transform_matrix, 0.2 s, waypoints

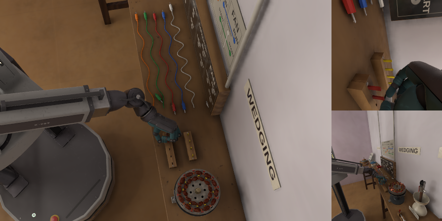R 484 387 45, 51 -50 -70, 74 67 6, 0, tips 18 36 104, 19 59 104, 7 36 87, -9 31 79, -18 32 70. Base. Camera 694 116 1342, -22 27 -94, 77 64 0
matrix: -0.433 0.743 0.510 0.484 0.550 0.667 -0.503 0.387 -0.714 0.062 -0.697 0.045; gripper: 0.000; thumb: 0.018 0.036 0.104; index: 0.019 0.059 0.104; middle: 0.007 0.036 0.087; ring: -0.009 0.031 0.079; little: -0.018 0.032 0.070
base: 0.000 0.000 0.000

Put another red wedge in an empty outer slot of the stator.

matrix: -0.438 0.747 0.501 0.484 0.553 0.663 -0.505 0.388 -0.709 0.056 -0.703 0.038; ring: -0.009 0.031 0.077; little: -0.018 0.032 0.071
